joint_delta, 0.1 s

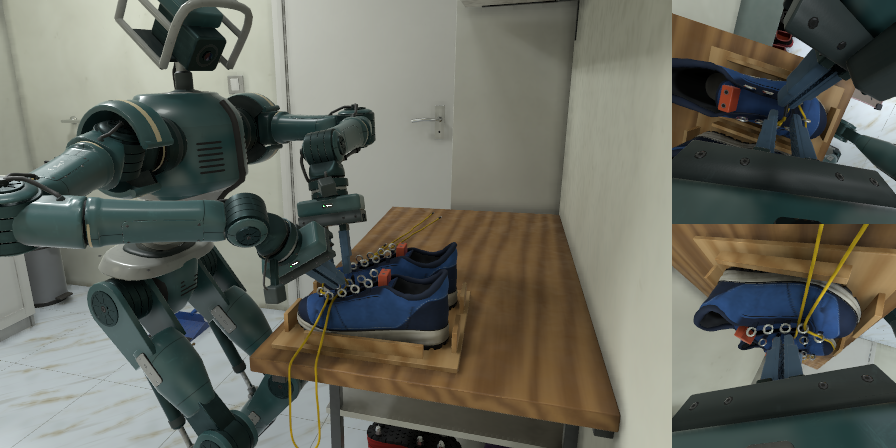R joints 64 73 -74 114 -72 41 98, 462 -196 117, 33 69 -64, -84 -9 -53, 4. L joints 91 -5 -92 78 -99 73 5, 455 -165 124, 21 -24 -95, -97 -20 -16, 18. Torso joints 309. Base. Camera 795 -931 435, -39 88 -27, 92 40 -3

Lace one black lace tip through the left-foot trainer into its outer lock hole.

R500500500500501500500496 L501500501500500501500482
